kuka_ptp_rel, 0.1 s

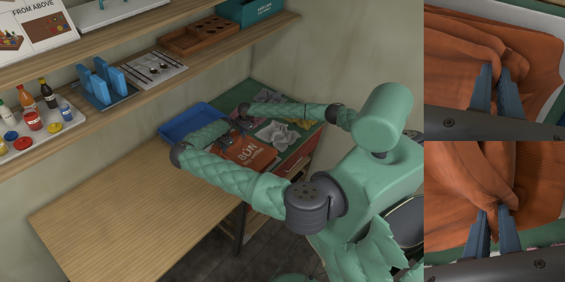R joints 62 26 -79 71 66 -80 -60, 899 -129 75, 0 0 -100, 97 26 0, 11. L joints 77 23 -106 78 81 -66 -16, 847 45 77, 1 -1 -100, 97 26 0, 8. Torso joints 871. Base. Camera -230 758 1440, 61 -36 -71, -50 -86 0

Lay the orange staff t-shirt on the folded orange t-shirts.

R: PTP_REL {A1 0.02, A2 0.04, A3 0.02, A4 0.10, A5 0.00, A6 -0.04, A7 0.05}
R: GRIP(6.9)
L: PTP_REL {A1 0.03, A2 0.03, A3 0.01, A4 0.09, A5 -0.02, A6 -0.02, A7 0.05}
L: GRIP(5.8)
